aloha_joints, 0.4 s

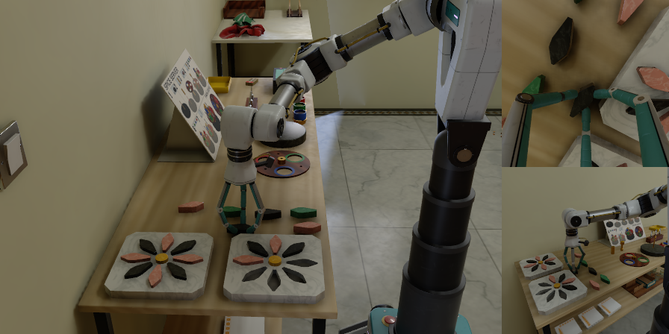R joints 59 14 -88 93 59 -86 -14, 514 63 21, 0 0 -100, -4 100 0, 29, tips 0 -21 199, 18 11 199, -17 11 199. Torso joints 439. Camera 343 1148 784, 12 -87 -47, -99 -12 -2
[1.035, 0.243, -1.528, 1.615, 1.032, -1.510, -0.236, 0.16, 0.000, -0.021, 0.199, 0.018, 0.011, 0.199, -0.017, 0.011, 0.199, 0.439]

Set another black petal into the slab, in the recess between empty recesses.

[1.052, 0.238, -1.504, 1.659, 1.050, -1.558, -0.173, 0.08, 0.000, -0.009, 0.196, 0.007, 0.003, 0.195, -0.006, 0.002, 0.195, 0.439]
